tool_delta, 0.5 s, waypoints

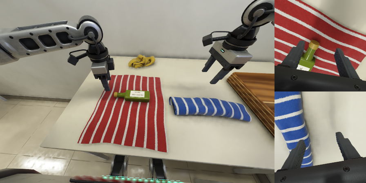R 307 245 308, 0 100 6, -1 -6 100, 63. L -135 291 307, 0 100 0, -14 0 99, 62. Base. Head 3 49. Camera 384, 0 75 66, 100 0 0

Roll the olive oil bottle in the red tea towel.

R573534520504500505492 L499552506499500513491 B500500500 E500500
